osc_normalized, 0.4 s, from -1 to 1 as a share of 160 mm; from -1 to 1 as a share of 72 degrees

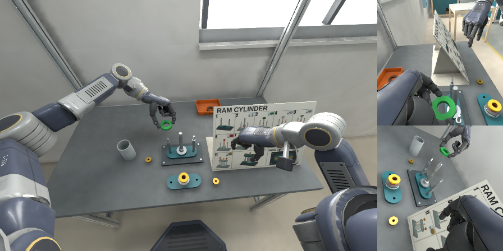R 347 -222 192, 0 0 -100, 71 71 0, 37, tips 15 11 124, 15 83 126, 6 43 74, -10 40 66, -21 39 60. L 502 52 203, -51 -15 -84, -26 97 -2, 28, tips 16 -17 125, 15 -75 126, 6 -44 68, -10 -42 60, -22 -40 55. Base. Head -5 50. Camera 110 -7 647, 64 -6 -77, -9 -100 0

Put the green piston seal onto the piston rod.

[0.000, -0.007, -0.001, 0.000, 0.000, 0.000, 0.21, 0.000, 0.000, 0.000, 0.000, 0.000, 0.000, 0.000, 0.000, 0.000, 0.000, 0.000, 0.000, 0.000, 0.000, 0.000, -0.186, -0.315, -0.082, -0.004, 0.001, -0.240, 0.73, 0.000, 0.000, 0.000, 0.000, 0.000, 0.000, 0.000, 0.000, 0.000, 0.000, 0.000, 0.000, 0.000, 0.000, 0.000, 0.000, 0.000, 0.000, 0.000, 0.000]
